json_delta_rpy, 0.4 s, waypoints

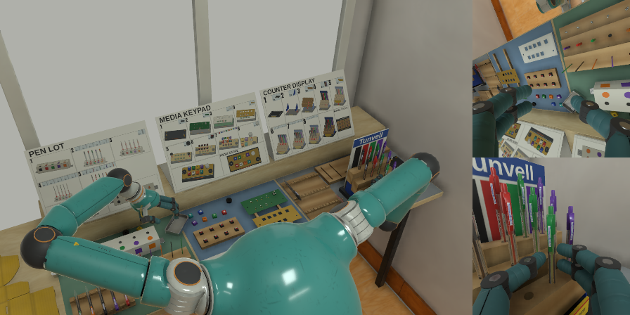R 344 -704 117, 77 -64 0, -64 -77 3, 13, tips 0 -15 146, 12 15 146, -12 15 147. L 421 160 235, 1 -50 -86, 34 82 -47, 50, tips 0 34 145, 12 -33 147, -12 -32 146. Base. Camera -542 394 1259, 69 -35 -63, -45 -89 0

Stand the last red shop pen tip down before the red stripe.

{"right": {"position": {"x": -26.5, "y": 22.4, "z": 0.9}, "rotation": {"roll": 4.7, "pitch": -0.5, "yaw": -1.1}, "grip": 0.12, "thumb": {"thumb_x": 0.0, "thumb_y": -1.3, "thumb_z": -1.0}, "index": {"index_x": 0.0, "index_y": -0.4, "index_z": -0.1}, "middle": {"middle_x": 0.0, "middle_y": 0.3, "middle_z": 0.0}}, "left": {"thumb": {"thumb_x": 0.0, "thumb_y": -0.4, "thumb_z": 0.2}, "index": {"index_x": 0.0, "index_y": 0.5, "index_z": -0.1}, "middle": {"middle_x": 0.0, "middle_y": -0.3, "middle_z": 0.1}}, "base": {"forward": 0.0, "left": -0.1, "turn_left": 0.0}}
